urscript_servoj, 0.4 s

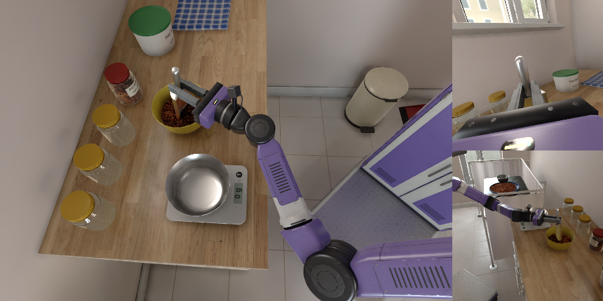R joints 29 47 76 93 32 -38 -73, 514 -745 180, 26 -96 5, -96 -26 0, 17. Torso joints 462. Camera 691 -299 710, -25 -36 -90, -75 66 -5
servoj([0.5047, 0.8237, 1.3237, 1.6282, 0.5520, -0.6593, -1.2731])
rq_move(216)
set_torso([0.462])

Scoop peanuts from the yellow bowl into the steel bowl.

servoj([0.6007, 1.1469, 1.3830, 1.4934, -0.0745, -0.8057, -1.0939])
rq_move(254)
